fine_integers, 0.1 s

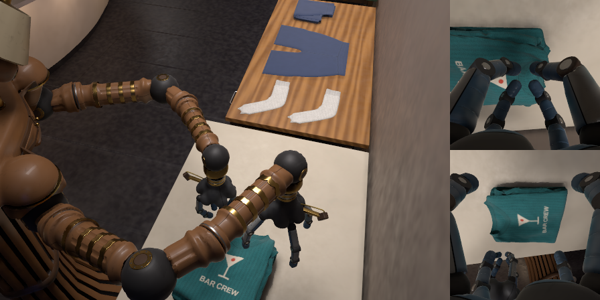R 690 -474 1149, -4 -4 -100, -100 1 4, 179, tips 0 -99 179, 100 0 179, 0 99 179, -99 0 179. L 580 -251 1015, 0 0 -100, 1 100 0, 27, tips 0 24 179, 22 0 178, 0 -22 178, -22 0 178. Base. Camera 325 -988 2131, 25 65 -72, 93 -36 0
69040,-47414,114875,21775,-21908,29,17899,0,-9925,17874,9959,7,17937,15,9933,17933,-9940,-34,17936,57965,-25061,101525,-200,-31388,-46,2682,0,2406,17881,2249,28,17804,22,-2235,17803,-2228,14,17817,0,0,0

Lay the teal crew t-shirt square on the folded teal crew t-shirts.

69023,-47440,114877,21778,-21912,25,17933,0,-9900,17895,9991,7,17930,15,9972,17924,-9976,-34,17927,58392,-24969,100517,-190,-31434,-38,3040,0,2513,17941,2518,27,17908,22,-2505,17906,-2501,14,17921,5,0,1
